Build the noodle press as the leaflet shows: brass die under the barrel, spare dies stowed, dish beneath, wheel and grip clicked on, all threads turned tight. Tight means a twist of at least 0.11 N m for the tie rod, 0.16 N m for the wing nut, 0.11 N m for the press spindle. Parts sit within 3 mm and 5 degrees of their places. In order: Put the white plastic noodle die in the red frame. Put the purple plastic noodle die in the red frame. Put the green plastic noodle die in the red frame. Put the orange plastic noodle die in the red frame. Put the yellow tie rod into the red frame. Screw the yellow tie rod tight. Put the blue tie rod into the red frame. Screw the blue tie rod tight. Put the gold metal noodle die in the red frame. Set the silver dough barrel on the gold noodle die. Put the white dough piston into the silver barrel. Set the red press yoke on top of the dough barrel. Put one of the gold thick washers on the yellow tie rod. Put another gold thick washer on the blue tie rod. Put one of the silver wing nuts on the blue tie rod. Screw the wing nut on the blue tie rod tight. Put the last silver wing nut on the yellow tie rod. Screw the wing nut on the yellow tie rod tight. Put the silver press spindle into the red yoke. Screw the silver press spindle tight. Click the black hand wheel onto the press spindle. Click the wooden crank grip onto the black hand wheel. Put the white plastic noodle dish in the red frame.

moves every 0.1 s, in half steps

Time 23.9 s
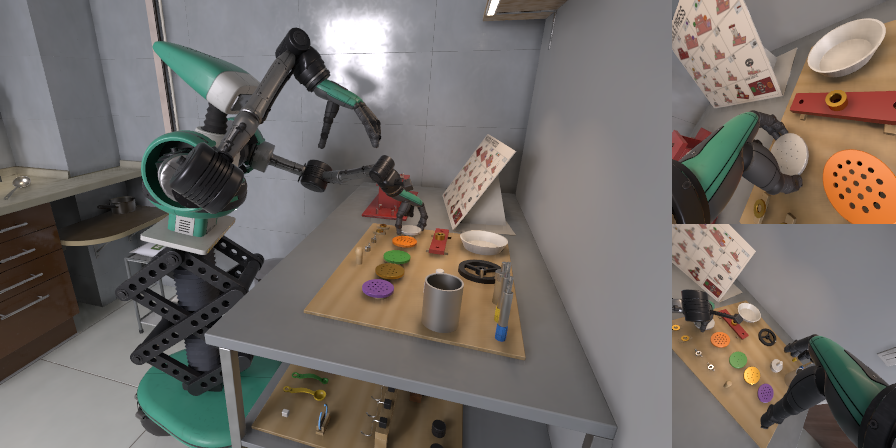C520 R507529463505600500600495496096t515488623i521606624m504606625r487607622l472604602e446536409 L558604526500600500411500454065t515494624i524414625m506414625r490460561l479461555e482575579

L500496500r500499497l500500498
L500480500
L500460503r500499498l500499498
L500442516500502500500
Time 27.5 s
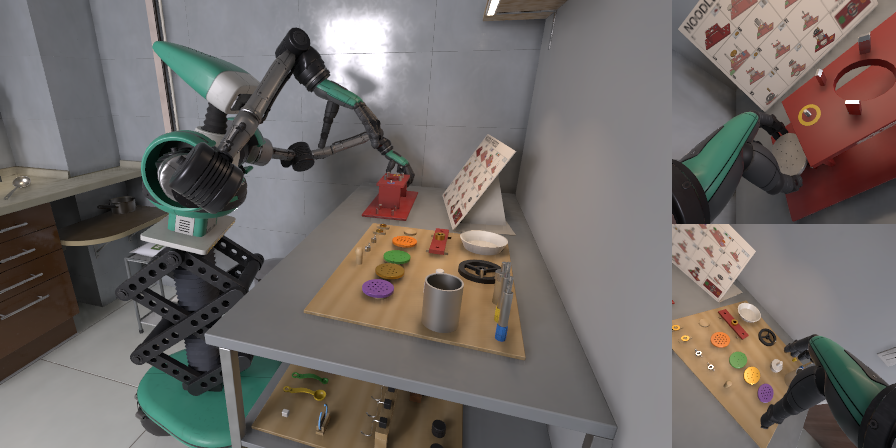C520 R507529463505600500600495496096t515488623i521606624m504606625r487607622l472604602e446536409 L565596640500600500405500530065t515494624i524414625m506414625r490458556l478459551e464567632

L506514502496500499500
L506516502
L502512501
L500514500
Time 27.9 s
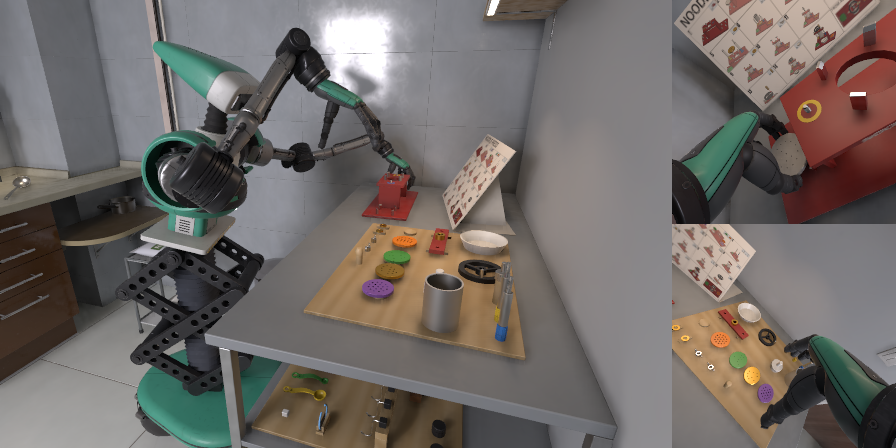C520 R507529463505600500600495496096t515488623i521606624m504606625r487607622l472604602e446536409 L566600640501600498405501530065t515494624i524414625m506414625r490458556l478459551e464568631

L499520502
L500524500
L498522499
L498514499
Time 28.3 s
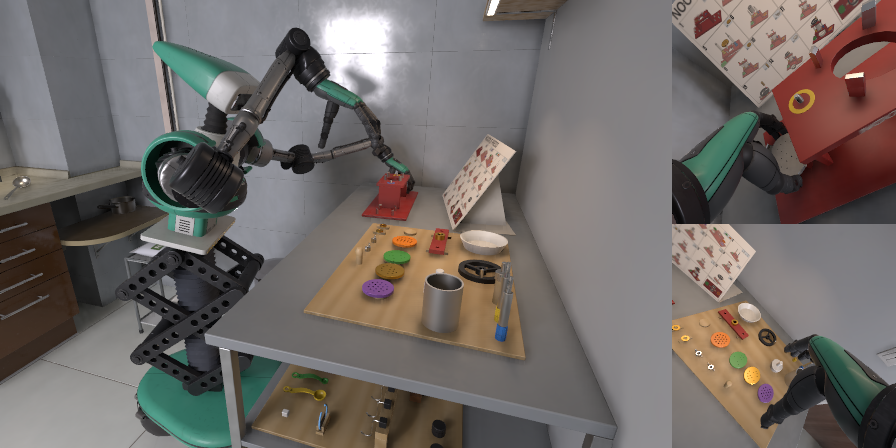C520 R507529463505600500600495496096t515488623i521606624m504606625r487607622l472604602e446536409 L566604640501600498405501530065t515494624i524414625m506414625r490458556l478459551e464570631

hold
hold
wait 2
Rr500499500
Ri501500500m501500500r500480501l501492504
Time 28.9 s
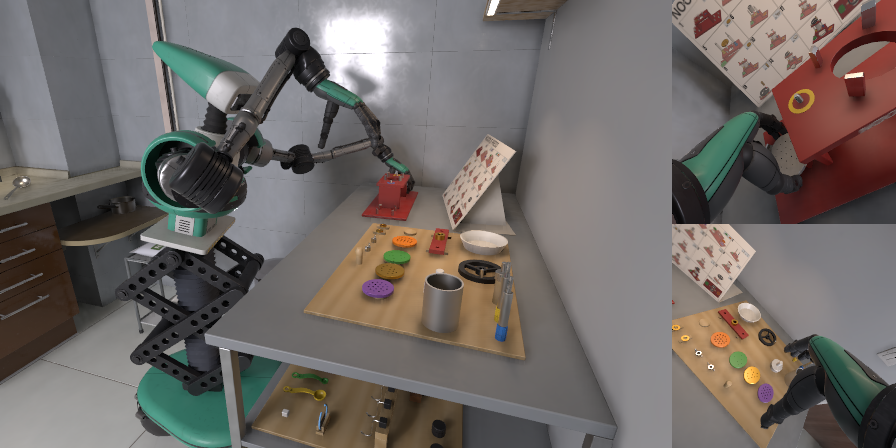C520 R507529463505600500600495496096t515488623i521606624m504606625r487605622l472604602e446536409 L566604640501600498405501530065t515494624i524414625m506414625r490458556l478459551e464570631

Ri502500500m502500500r501448487l503463506 Lt502485500i499508500r500499499l500499500
Ri502500500r502439457l507440486
Rr502461448l506449460
Rr502488463l506477456
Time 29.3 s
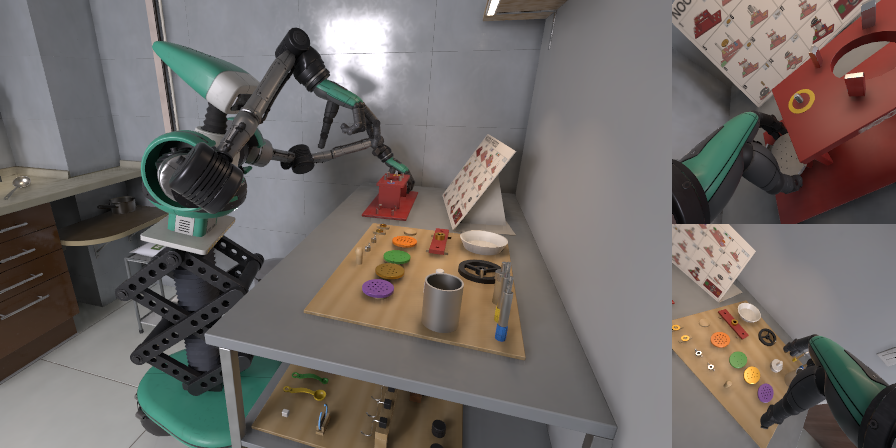C520 R507529463505600500600495496096t515488623i523606624m506606625r490540575l480539578e446536409 L566604640501600498405501530065t515494624i523414625m506414625r490457556l478458551e464570631

Rr501499489l501497473
Rr500500498l500500490
R501504498500502500500t500502501i500494501m500497500r500500497l500500496 Lt501489500i499506500m500505500
R506526490500510500500t500505501i500492501m500495500 Lt500496500i500502500m500502500
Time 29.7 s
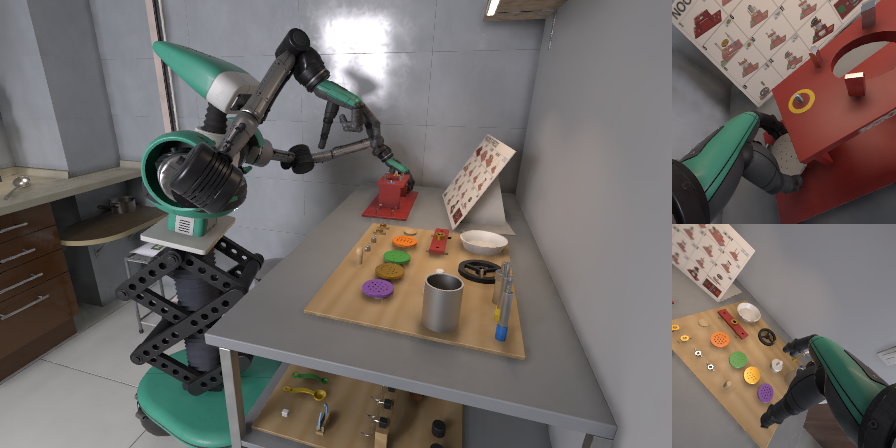C520 R507529463505600500600495495096t515489623i523601625m506605625r490540567l479539560e446536409 L566604640501600498405501530065t515494624i523414625m506414625r490457556l478458551e464570631

R514554478502518501500t500504501m500495500 Lt500501500i500499500m500499500
R521578468500526503500t500506501m500495500 Lt500501500i500499500
R527592462500532503500i500499500m500499500 L500500500t500502500i500498500m500498500
R526598459500534503500t500513502i500494501m500495500r500501498l500501499 L500484500t500502500i500497500m500497500
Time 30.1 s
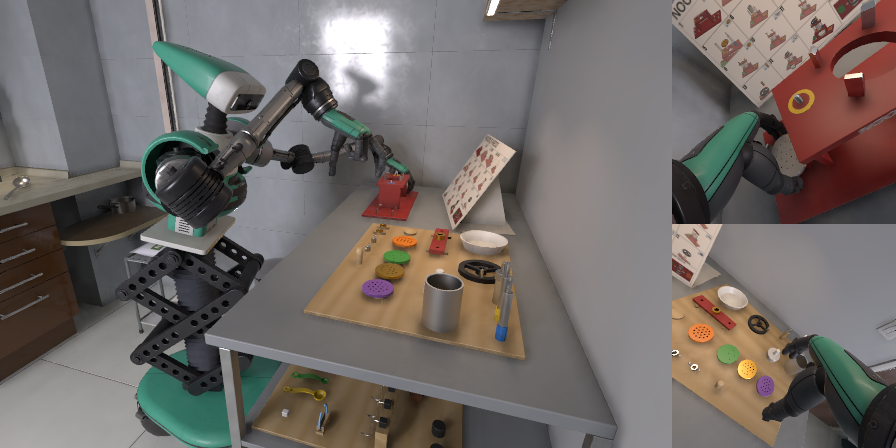C520 R512546456503600500597497475087t515496625i523597625m506600625r490540566l479539559e441542406 L566604640501600498405501530070t515497624i523412625m506412625r490457556l478458551e464570631

R526598459502534501500t500502500i500499500m500498500r500501500l500501500 L500462500t500505500i500494500m500493500r500501501l500501501
R525598458502534501500t500508501i500496501m500494500r500500499l500500499 L500440500t500504500r500501502l500500503
R525598458502534501500t500495499i501503500m501500500r500500501l500500501 L497426497r500502506l500501504
R526600459500536503500 L486414486500498500500r500501504l501502506e494472516
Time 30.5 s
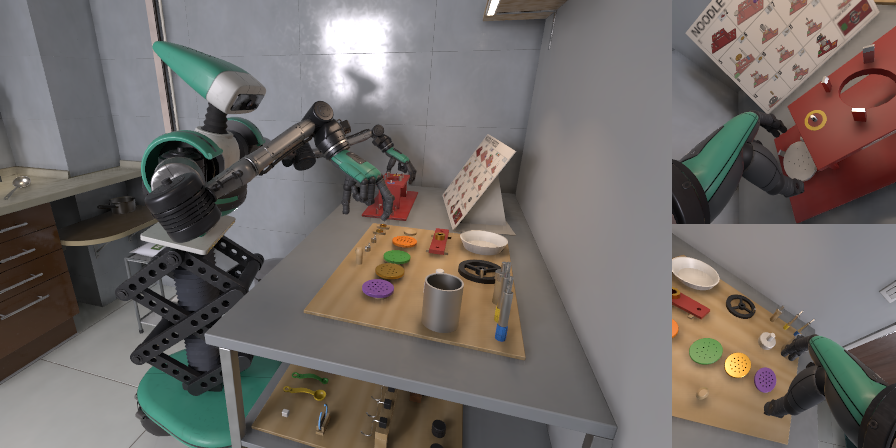C520 R517567447502600500588498452081t515500625i524595626m506596625r490540566l478539559e437548403 L566591640501600498405501530079t515501624i523407626m506406625r490459560l478459555e465566631

R526600459500536503500i500503499m500502500 L473406473501496498500
R525598461499534502500 L458414454501494498500r500502503l501500502
R523594460500534500500 L444424440498494499500t500499500r500502503l500500502
R521584466500530500500 L437432432498492499500r500501503
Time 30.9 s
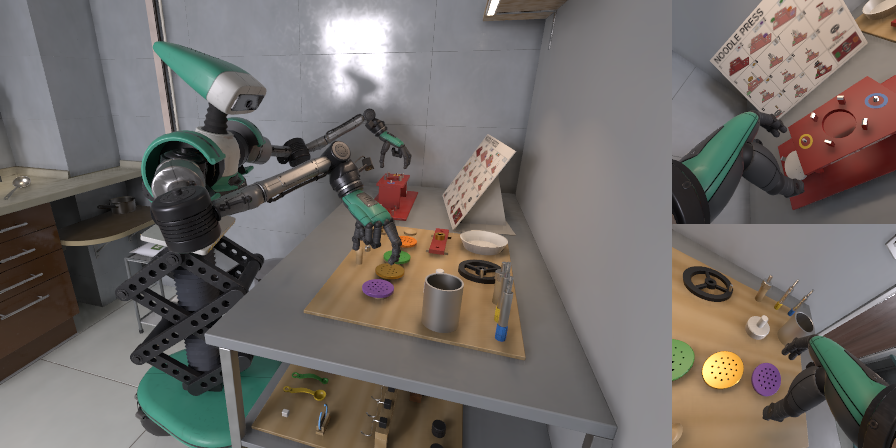C520 R522587439500600500573500432086t515497625i523597625m506597625r490540566l478539560e437553404 L557574630503600499403503526079t515500624i523407625m506406625r490461564l478460559e459564638

R519568471500524500500 L436434430500492500500
R510540485500514500500 L436434430499492502500r500499501l501501501
R502514494 L436434430499492502500r500499501
L436434430498492499500r500499501
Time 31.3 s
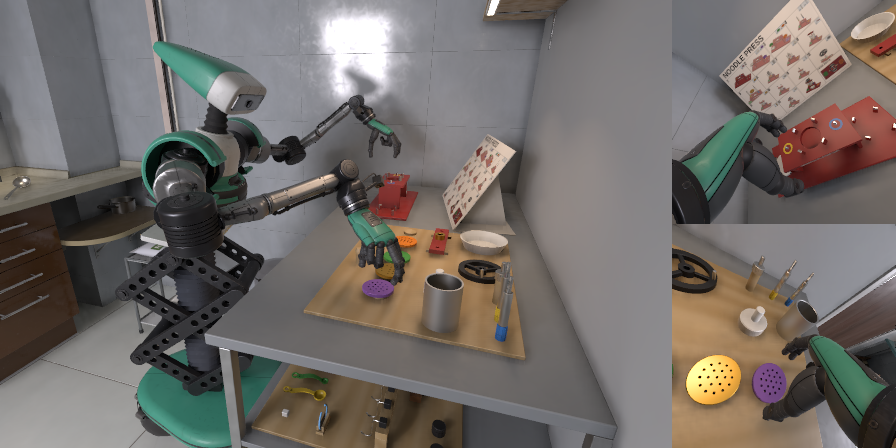C520 R524594436500600500567500426086t515497625i523597625m506597625r490540566l478539560e438555404 L544561616503600500402503520079t515500624i523407625m506406625r490460565l479461560e454562642

L436432430498492499500
L437432432499490502500
L437432432499490502500
L437432429500492500500e523472488
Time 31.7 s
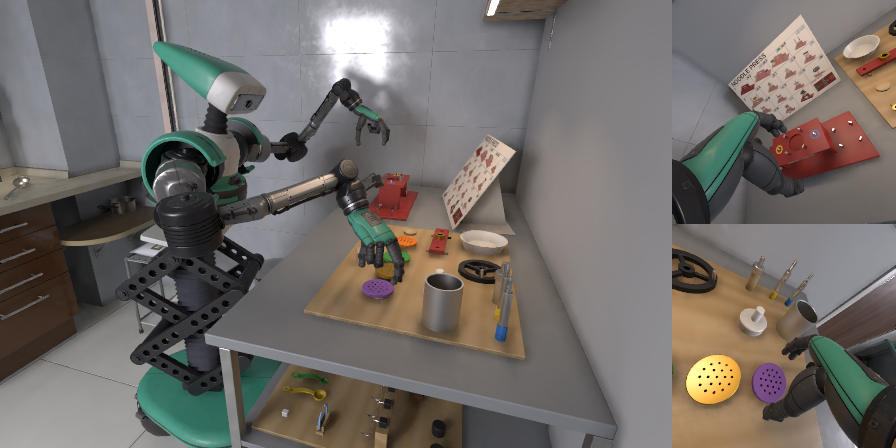C520 R524594436500600500567500426086t515497625i523597625m506597625r490540566l478539560e438555404 L531547602504600500401504513079t515500624i523407625m506406625r490460566l479461560e455559642

L437432429500492500500e519454493
L436432430500492500500e514438496
Re500494500 L436434433500492500500e512434495
L444438440498494499500e511436491
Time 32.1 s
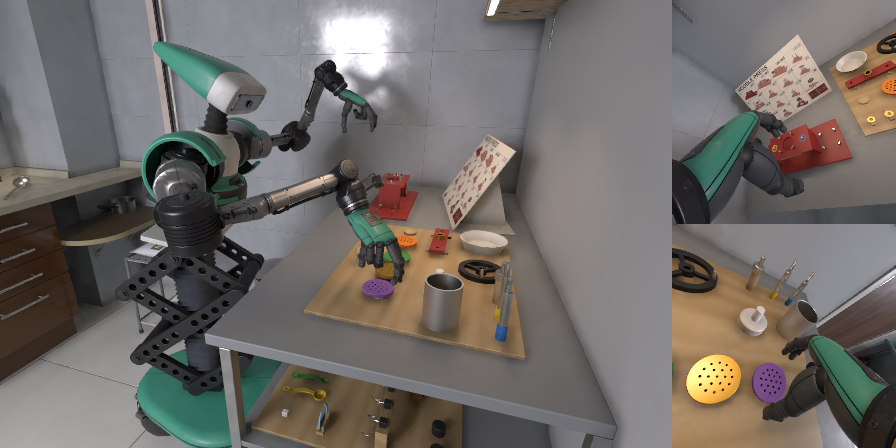C520 R524594436500600500567500426086t515497625i523597625m506597625r490540566l478539560e438555404 L518533587505600501400505507079t515500624i523407625m506406625r490460566l479461560e458548640

L454450449497494500500e510444488
L473472470e504462493
Le504488495
L500498500
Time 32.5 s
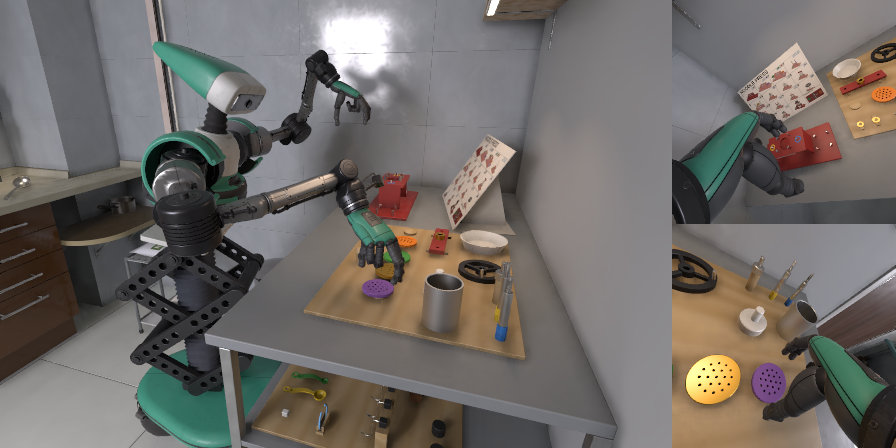C520 R524594436500600500567500426086t515497625i523597625m506597625r490540566l478539560e438555404 L513528582505600500400505505079t515500624i523407625m506406625r490460566l479461560e459540639

R500500500
hold
hold
L498498499
hold
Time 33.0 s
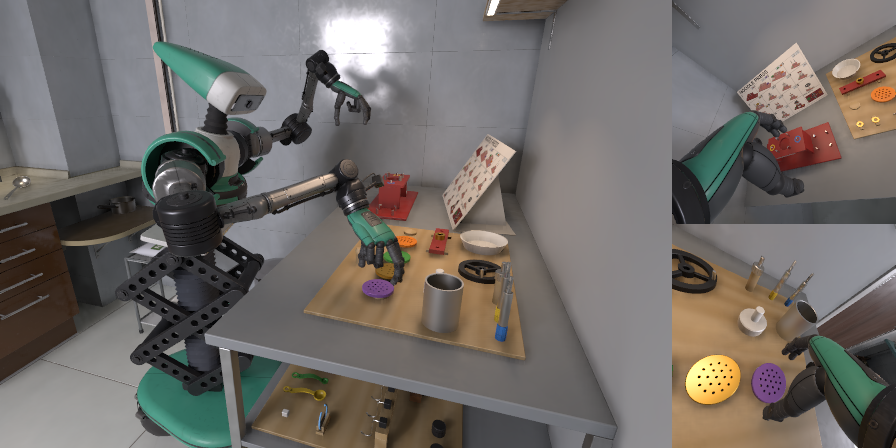C520 R524594436500600500567500426086t515497625i523597625m506597625r490540566l478539560e438555404 L513528582505600500400505505079t515500624i523407625m506406625r490460566l479461560e460540638

L500498500
hold
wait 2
R500514500
R500530500
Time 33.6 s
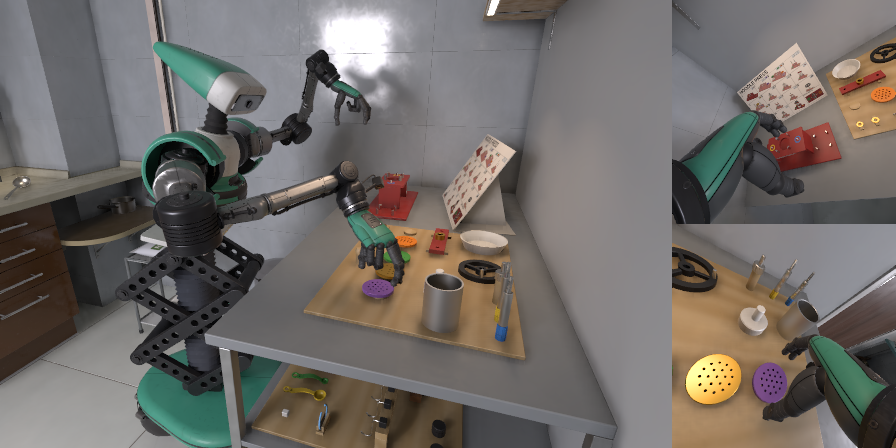C520 R524596436500600500567500426086t515497625i523597625m506597625r490540566l478539560e438555404 L513528582505600500400505505079t515500624i523407625m506406625r490460566l479461560e460540638

R498538499
R498536499500500500500
R499536502
R500532500
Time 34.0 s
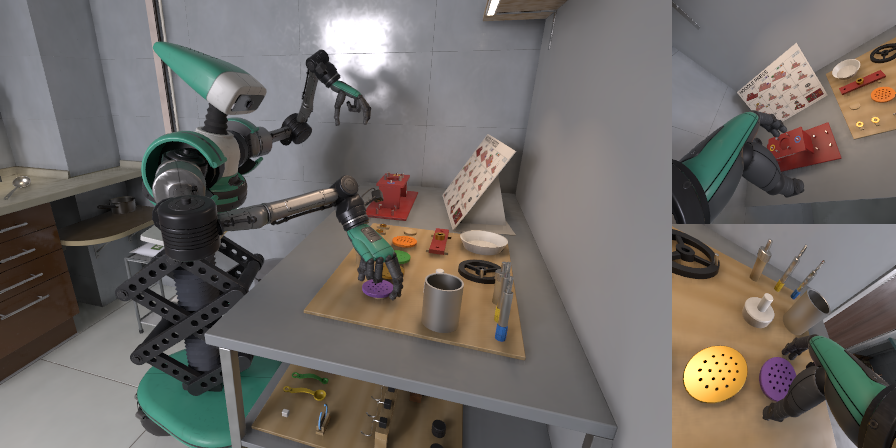C520 R524604436500600500567500426086t515497625i523597625m506597625r490540566l478539560e438557404 L513528582505600500400505505079t515500624i523407625m506406625r490460566l479461560e460540638

R500520500
hold
hold
hold
R500498500
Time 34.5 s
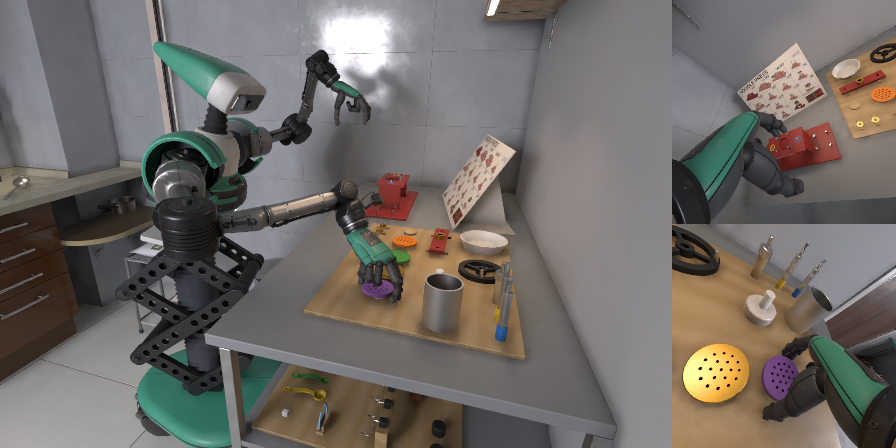C520 R524605436501600499567499426086t515496625i523597625m506597625r490540566l478539560e438557404 L513528582505600500400505505079t515500624i523407625m506406625r490460566l479461560e460540638

R500492500t500502500i500497500m500497501
Rt500507500i500491500m500491500
Rt500511500i500488500m500488500
Rt500510500i500495500m500495500
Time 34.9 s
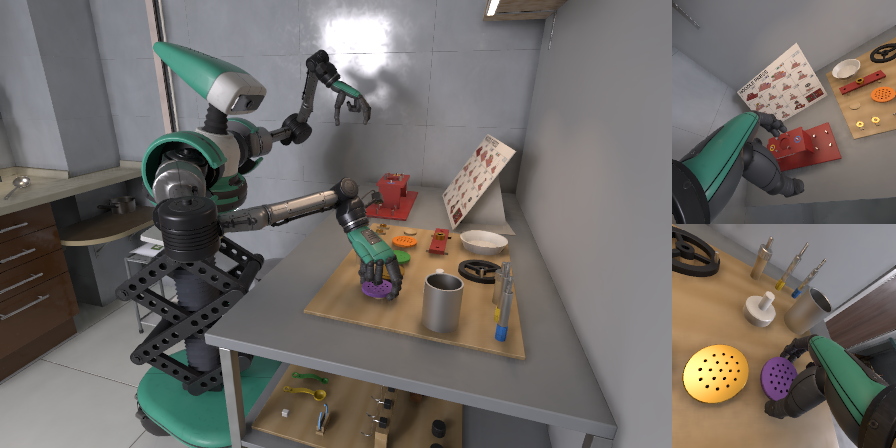C520 R524604436500600500567500426068t515505625i523587625m506587625r490540566l478539560e438557404 L513528582505600500400505505079t515500624i523407625m506406625r490460566l479461560e460540638

Rt500503500i500496500m500496500
Rm500498500
Rt500507500i500494500m500495499r500500498l501500498
Rt500514500i500493500m500493499r500500497
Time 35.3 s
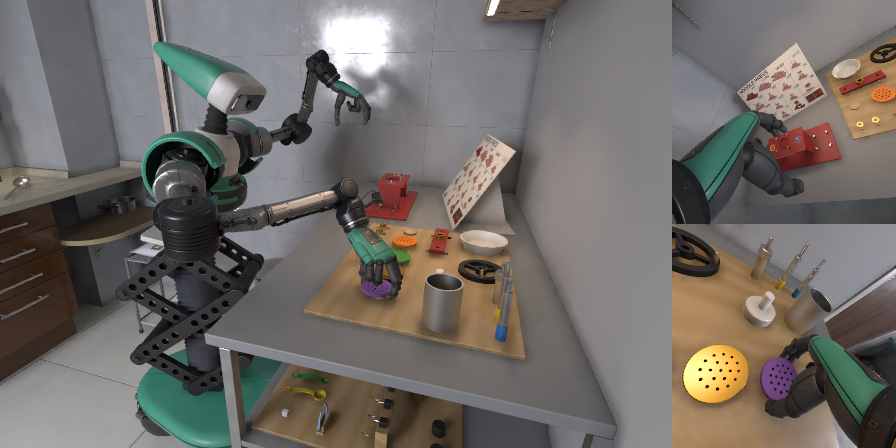C520 R524604436500600500567500426066t515505625i524585625m506586625r490540565l479540559e438557404 L513528582505600500400505505079t515500624i523407625m506406625r490460566l479461560e460540638

Rl501500497
Rt501515499i499492500m500492499r500500497
Rr500500497l500500498
Rr500500497l500500498
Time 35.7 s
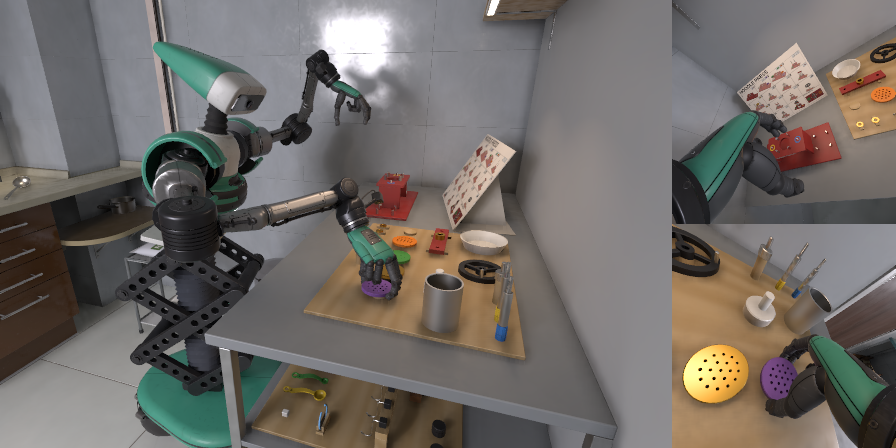C520 R524604436500600500567500426065t515506624i524585625m506586625r490540561l479540556e438557404 L513528582505600500400505505079t515500624i523407625m506406625r490460566l479461560e460540638

Rr500500497l500500498
R500494500
R500480500r500501497l500501498
R500462503
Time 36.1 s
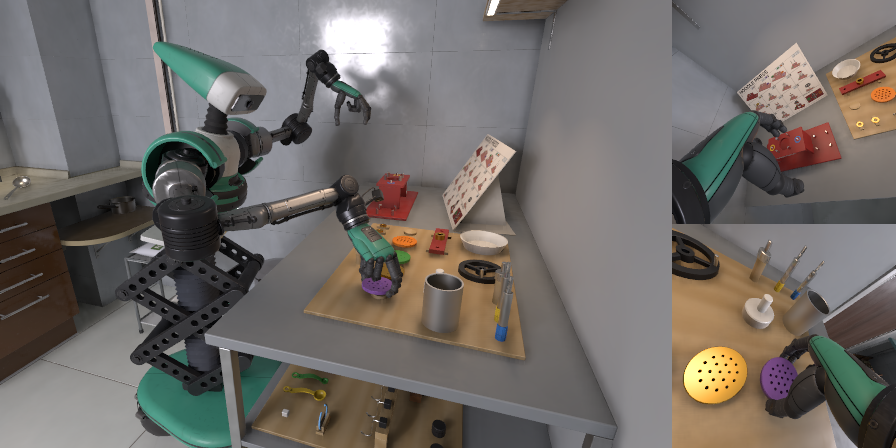C520 R524602436500600500567500426065t515506624i524585625m506586625r491541558l479540553e438557404 L513528582505600500400505505079t515500624i523407625m506406625r490460566l479461560e460540638

R503444515500498500500
R510438532500496500500r499501498l500501498
R520452564499494502500
R528470588499492502500
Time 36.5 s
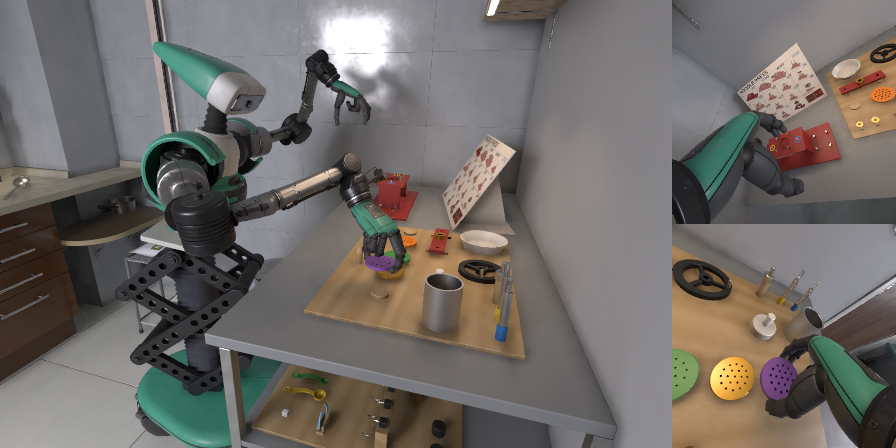C520 R527591445500600500570500428065t515506624i523585625m506586625r490542556l478541551e443556407 L513528582505600500400505505079t515500624i523407625m506406625r490460566l479461560e460540638

R533480604500492500500
R533482604500492500500
R532480605500490500500
R530480604500490500500
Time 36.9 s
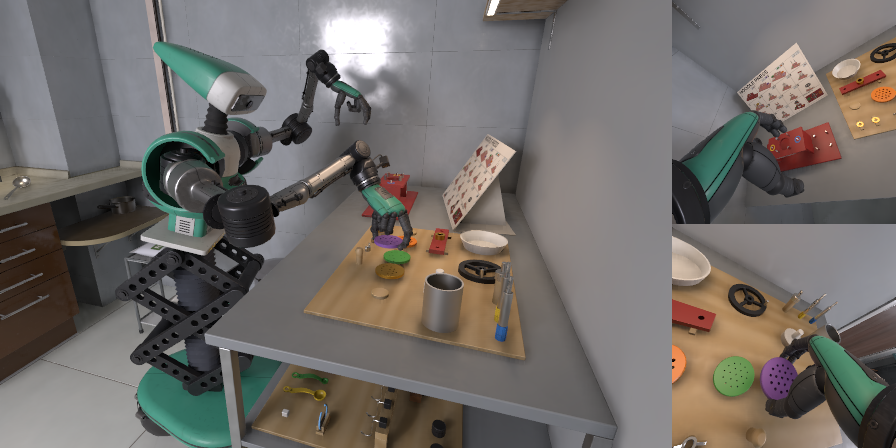C520 R534587467499600500574500433065t515506624i523585625m506586625r490542556l478541551e459556418 L513528582505600500400505505079t515500624i523407625m506406625r490460566l479461560e460540638

R530482604501490498500
R533482604501490498500e556474570
R533482604500490500500e552462572
R532480602500492500500
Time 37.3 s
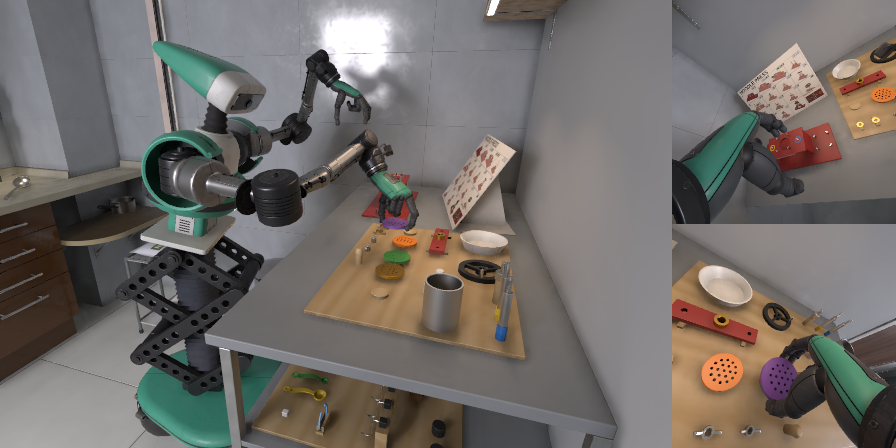C520 R541584488499600500579500438065t515506624i523585625m506586625r490542556l478541551e472552433 L513528582505600500400505505079t515500624i523407625m506406625r490460566l479461560e460540638

R530484604501492498500
R532480602501490498500
R532482602501490498500
R530480601501490498500
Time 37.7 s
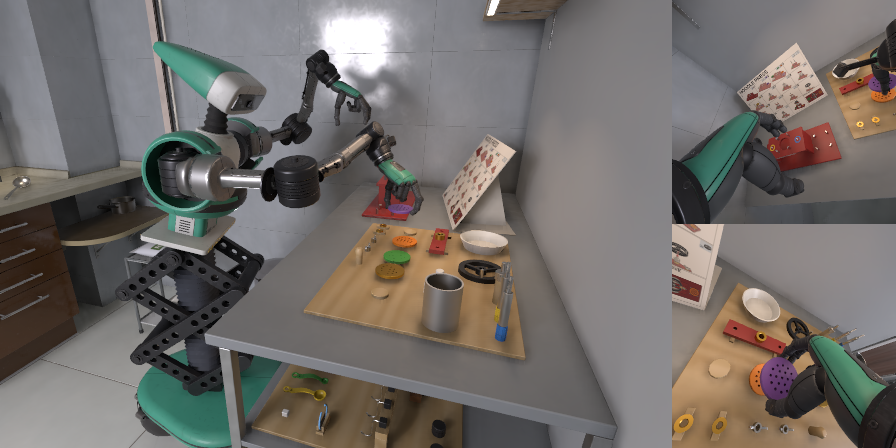C520 R548580509499600500582501443065t515506624i523585625m506586625r490542556l478541551e480548451 L513528582505600500400505505079t515500624i523407625m506406625r490460566l479461560e460540638

R528484591500492500500e516470587
R524486575500494500500e508468572
R514490543501496498500
hold
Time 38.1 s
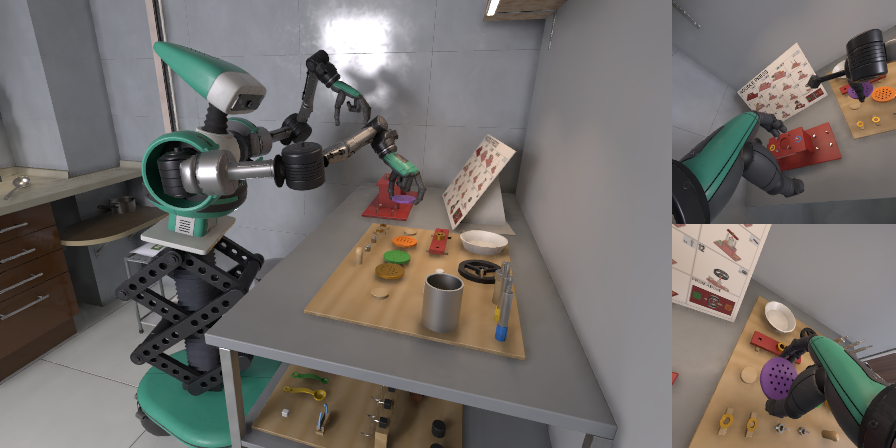C520 R552578522499600500584501446065t515506624i523585625m506586625r490542556l478541551e482543466 L513528582505600500400505505079t515500624i523407625m506406625r490460566l479461560e460540638

L498498499
hold
B500501501
B500504510
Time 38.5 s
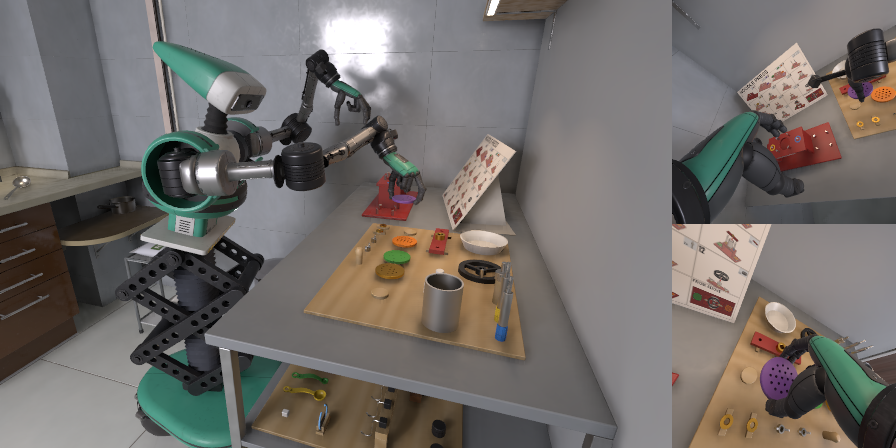C520 R552578523499600501585501447065t515506624i523585625m506586625r490542556l478541551e482543466 L513528583505600500400505505079t515500624i523407625m506406625r490460566l479461560e460540639

B498508527
B497514545
B496518557
B495519562
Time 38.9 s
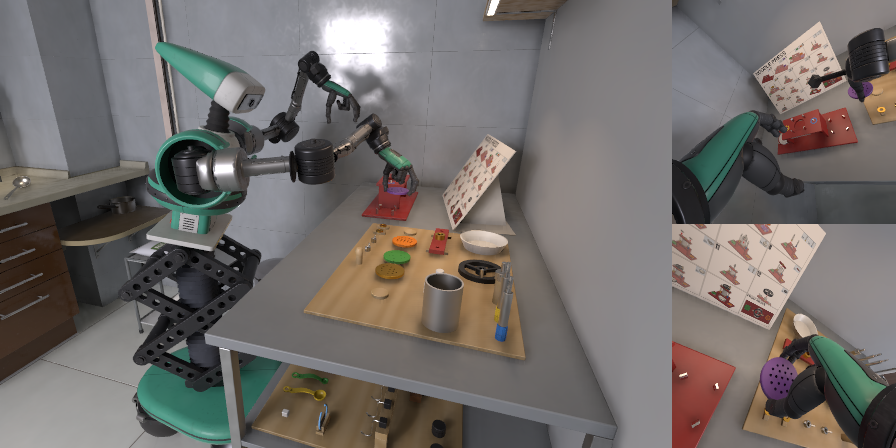C520 R550578550499600501591501459065t515506624i523585625m506586625r490542556l478541551e488543482 L503528605505600500401505491079t515500624i523407625m506406625r490460566l479461560e446540651

L499500502500500500500 B495518559
B496515549
B498510532
hold
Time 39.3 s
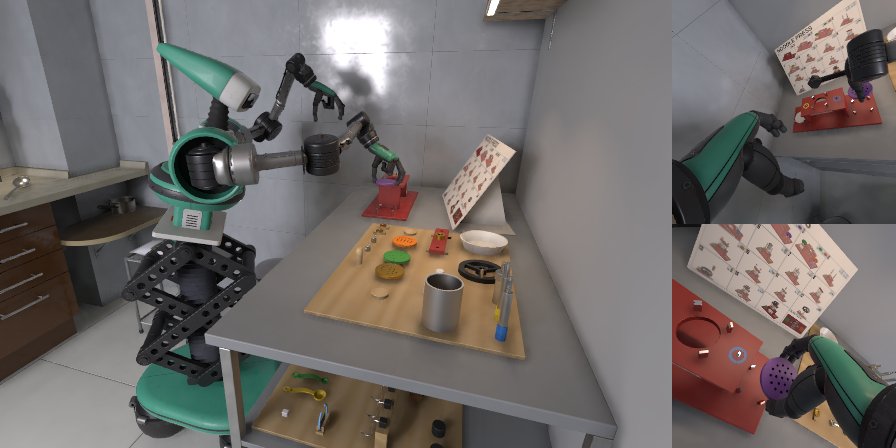C520 R544578575499600500595501470065t515506624i523585625m506586625r490542556l478541551e491543502 L491528623505600501402505479079t515500624i523407625m506406625r490460566l479461560e427540663

hold
hold
hold
hold
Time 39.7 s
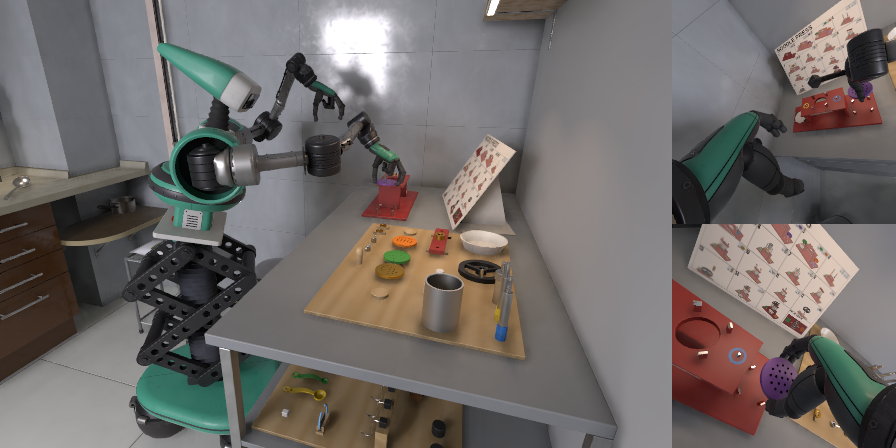C520 R545578574499600500595501470065t515506624i523585625m506586625r490542556l478541551e492543502 L492528622505600501402505479079t515500624i523407625m506406625r490460566l479461560e426540663

hold
hold
hold
R500518500
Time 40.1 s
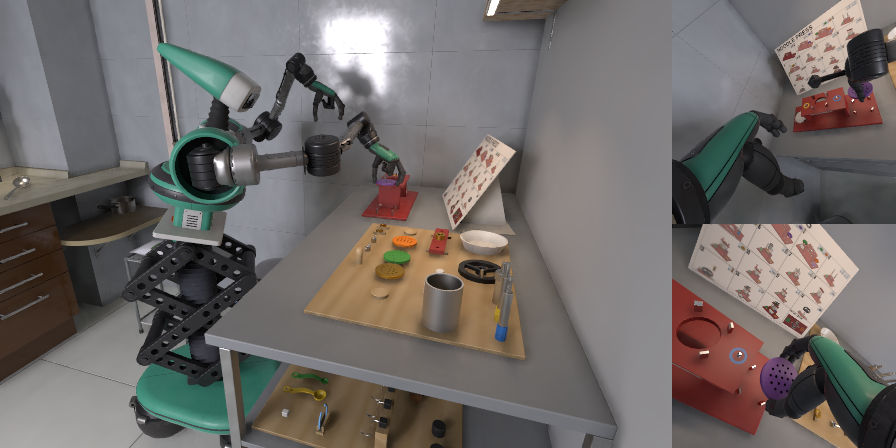C520 R545578574499600500595501470065t515506624i523585625m506586625r490542556l478541551e492543502 L492528622505600501402505479079t515500624i523407625m506406625r490460566l479461560e426540663

R500540500
R500562500
R500572500
R498568499
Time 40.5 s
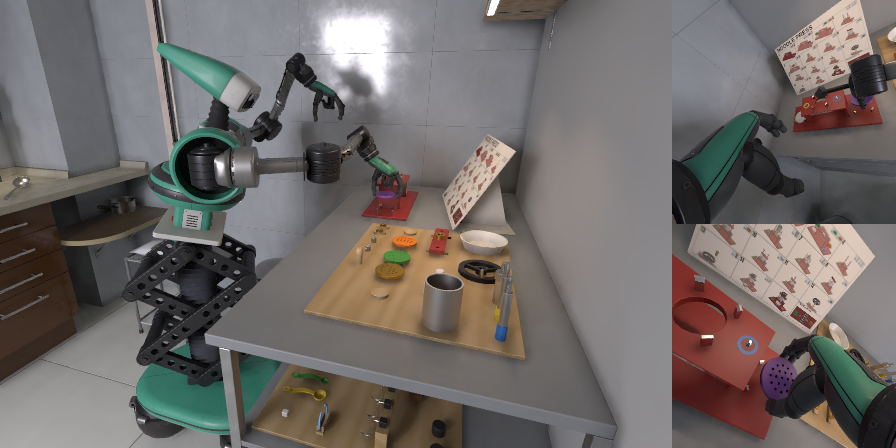C520 R545591574499600500595501470065t515506624i523585625m506586625r490542556l478541551e492548502 L492528622505600501402505479079t515500624i523407625m506406625r490460566l479461560e426540663

R498552499
R500528500
R500510500
hold
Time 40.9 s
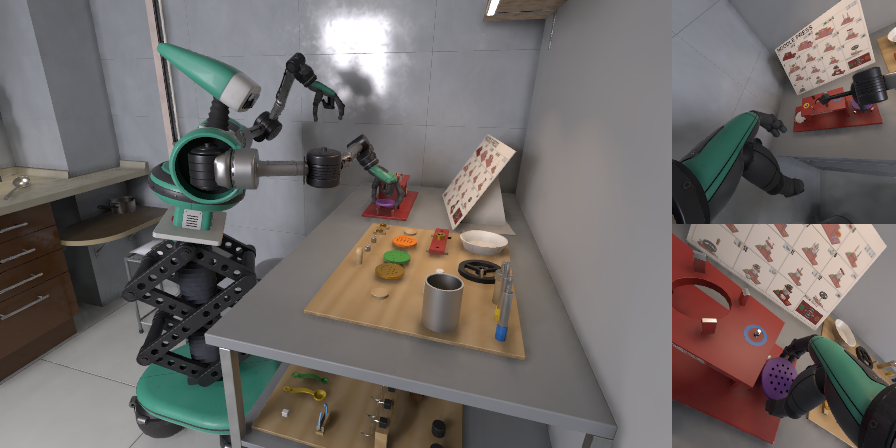C520 R545597574499600500595501470065t515506624i523585625m506586625r490542556l478541551e492551501 L492528622505600501402505479079t515500624i523407625m506406625r490460566l479461560e427540663

hold
hold
hold
R499498502
R499496502
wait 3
R503506500503500497500
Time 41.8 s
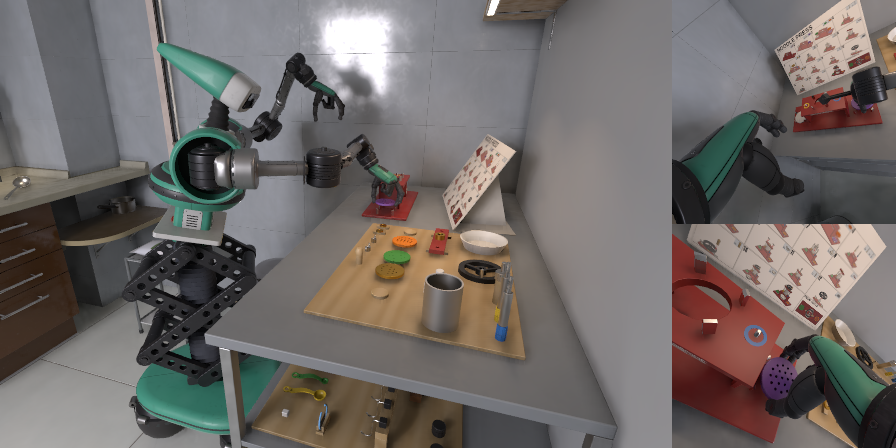C520 R545596574499600500595501470065t515506624i523585625m506586625r490542556l478541551e492551501 L492528622505600501402505479079t515500624i523407625m506406625r490460566l479461560e427540663

R506512502504500495500
R504512501
R503510500
R500514500
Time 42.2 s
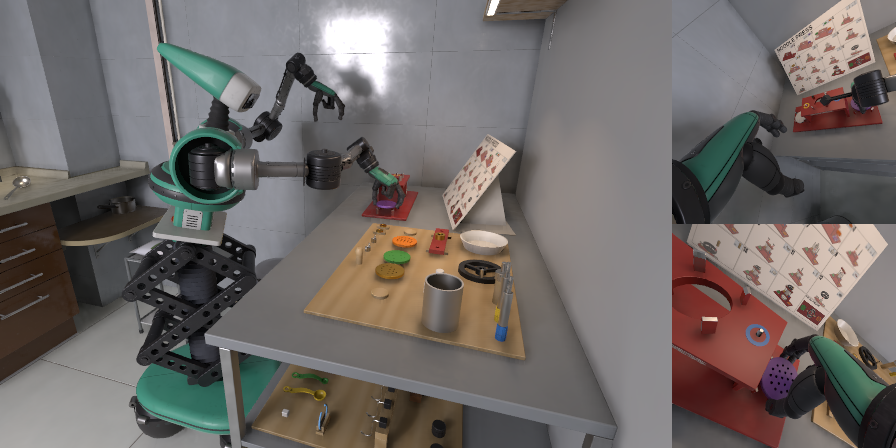C520 R546599575501600502595500470065t515506624i523585625m506586625r490542556l478541551e492552501 L492528622505600501402505479079t515500624i523407625m506406625r490460566l479461560e427540663

R500522500
R498524499
R498522499
R500514500
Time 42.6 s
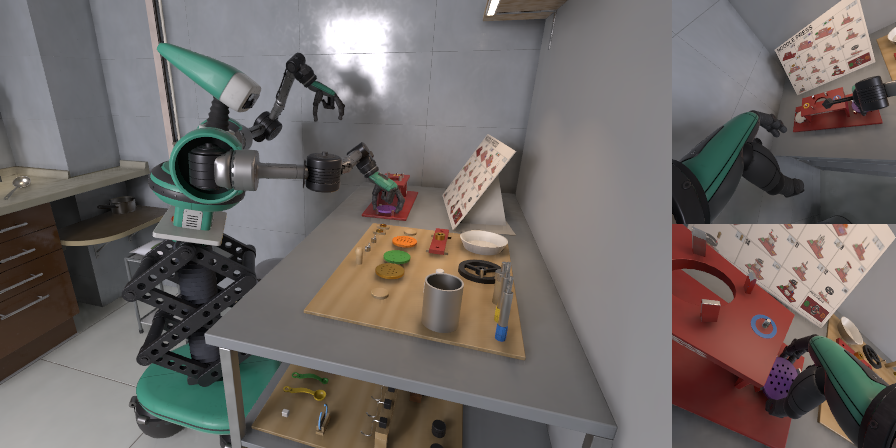C520 R546603575501600502595500470065t515506624i523585625m506586625r490542556l478541551e492554501 L492528622505600501402505479079t515500624i523407625m506406625r490460566l479461560e427540663

hold
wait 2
Rt500512500i500495500m500495500r500501500
Rt500504500i500498500m500498500
Rt500499500i500501500m500501500r500499500
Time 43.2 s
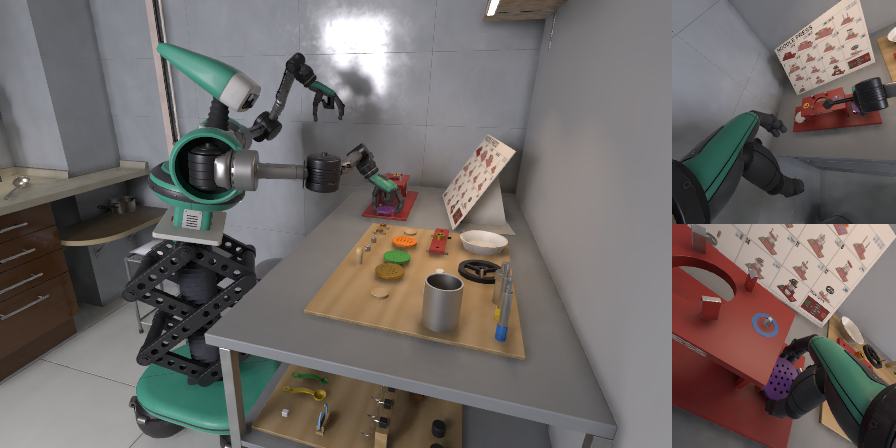C520 R546604575501600502595499470065t515505624i524585625m506585625r490542556l478542551e492554501 L492528622505600501402505479079t515500624i523407625m506406625r490460566l479461560e426540663

Rt500499500r500499500
Rt500499500i500502500m500502500
Rt500498500i500503500m500503500
Rt500495500i500507500m500508501r500500501l500499501
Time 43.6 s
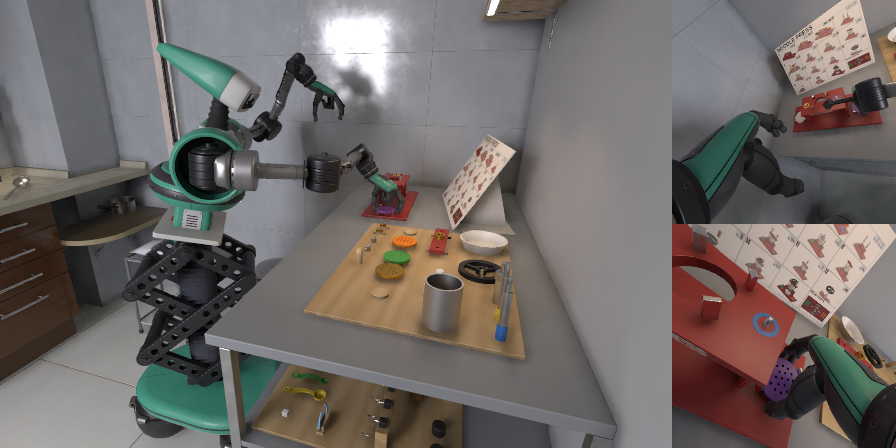C520 R546604575501600502595499470069t515503624i524587625m506587624r490541556l478541551e492554501 L492528622505600501402505479079t515500624i523407625m506406625r490460566l479461560e426540663

Rt500494500m501509501r500500504l501498503
Rt500497500i500504500m501509501r500501505l501498505
Rt500501500m501508501r500499506
Rr500500504
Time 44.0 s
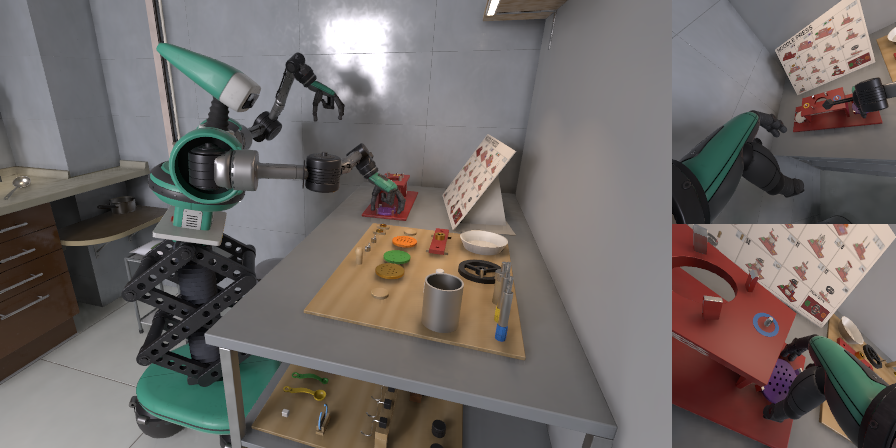C520 R546604575502600502595499470081t515498624i524593626m506594625r490541561l479539556e492554501 L492528622505600501402505479079t515500624i523407625m506406625r490460566l479461560e426540663

Rl500500502
R501500498r500500502
R501486498l500500502
R498468496m500501500r500500502 L503502497t500503500i500497500m500498500
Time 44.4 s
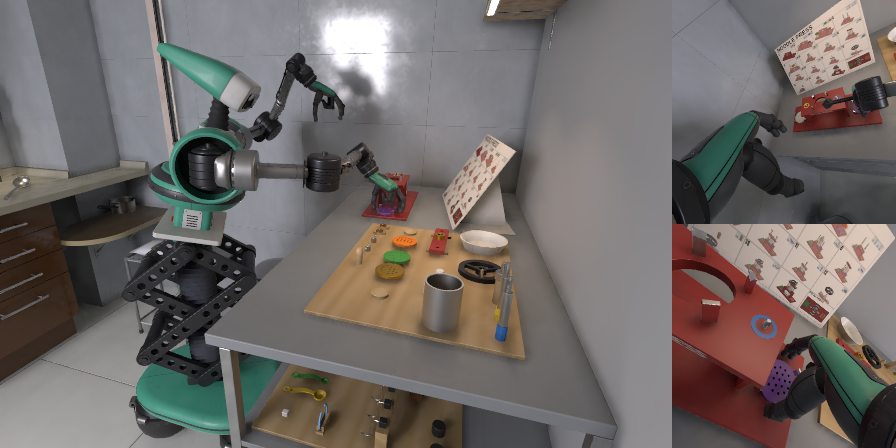C520 R546602575501600502595499470082t515499624i524593626m507598626r490541565l478539558e492554501 L492528622505600501402505479079t515500624i523407625m506406625r490460566l479461560e427540663

R491450482500496500500m500497500r500499501l500500502 L517518480500498500500t500504500i500496500m500497500e501494498
R484442466500492500500m500496500 L535538461500496500500e508486494
R478436445500488500500 L551554446500494500500e520488488
R473432433498486499500 L559564440499492502500e537498481
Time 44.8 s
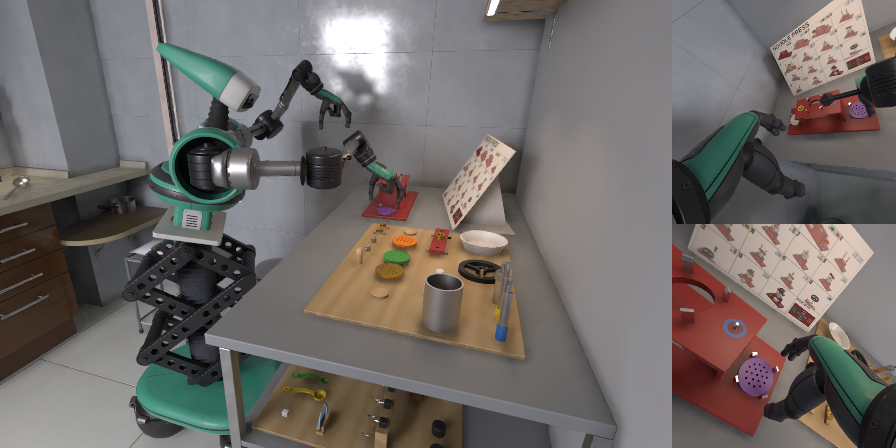C520 R542590567502600502597499476080t515499624i524593626m507594626r490540566l478539560e493549492 L500537614504600501403504476086t515504624i523403625m506403625r490460566l479461560e428538662

R471426429498486499500 L561566436499492502500e552510473
R470426427498484499500 L561566436500492500500e555514468
R468426426500484500500 L558568437500492500500
R468426426499484502500 L558566437500492500500
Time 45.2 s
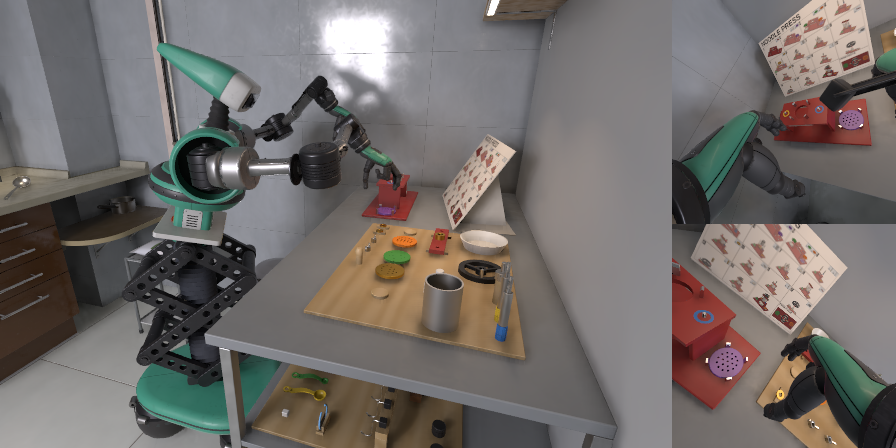C520 R536575552503600502599497486080t515499624i524593626m507594626r490540566l478539560e491544474 L512551601502600501405503470086t515504624i523403625m506403625r490460566l479461560e440540656

R470428427497484500500 L561566436500492500500
R470428427498484499500 L563566438500492500500
R470426427498484499500 L561568436497492500500
R468424426497486500500 L560566438498492499500
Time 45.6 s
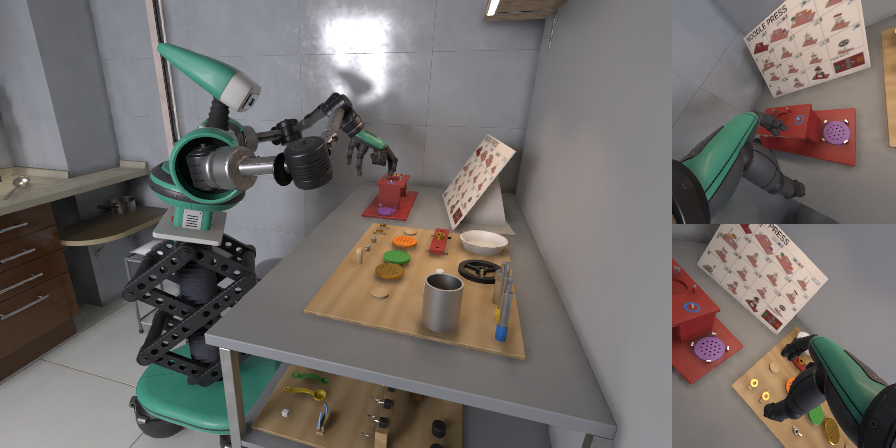C520 R530560537504600501600496498080t515499624i524593626m507594626r490540566l478539560e486539459 L525565588501600500406502465086t515504624i523403625m506403625r490460566l479461560e451545645

R470426427497486500500 L560566438500492500500
R470428427499484502500 L560566438500492500500e544516438
R470426427500484500500 L561566436500494500500e540516434
R471426426498484499500 L563566438498492499500e536518429
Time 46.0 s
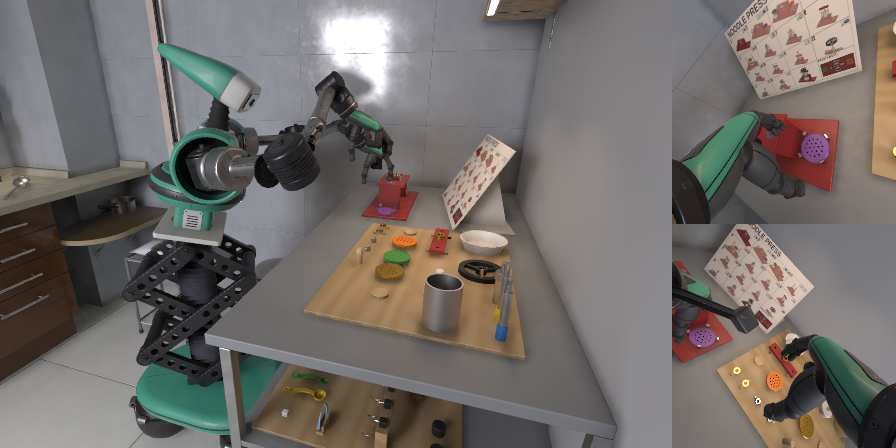C520 R523545522505600501599495509080t515499624i524593626m507594626r490540566l478539560e478536446 L538579575500600501408501460086t515504624i523403625m506403625r490460566l479461560e461548632

R470424427498484499500 L561564436498492499500e534518422
R468430429498484499500 L559566440498492499500
R473436436500486500500 L553560446500494500500
R478446448500490500500 L547550453500494500500
